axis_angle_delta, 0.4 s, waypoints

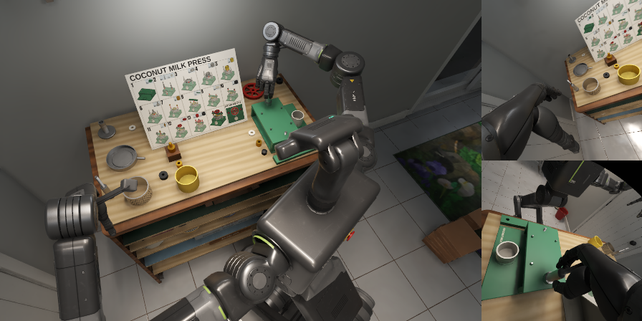R 458 -374 152, 1 0 -100, -55 84 0, 24, tips 15 27 125, 23 66 125, 7 66 126, -10 40 66, -21 39 60. L 373 368 320, 0 0 -100, -98 18 0, 96, tips 15 12 123, 21 -106 124, 4 -106 125, -13 -107 122, -28 -104 102. Base. Camera -60 351 977, 38 -41 -83, -72 -69 1

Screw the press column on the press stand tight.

right position: 0.0 -0.1 0.0; rotation: -1.00 -0.05 -0.08 0.2; gripper: 1.6; thumb: 0.0 0.6 0.0; index: 0.0 -0.4 0.0; middle: 0.0 -0.6 0.0; ring: 0.0 0.0 -0.2; little: 0.0 0.0 0.0
left position: 0.0 0.0 0.0; rotation: 0.83 -0.55 0.09 0.1
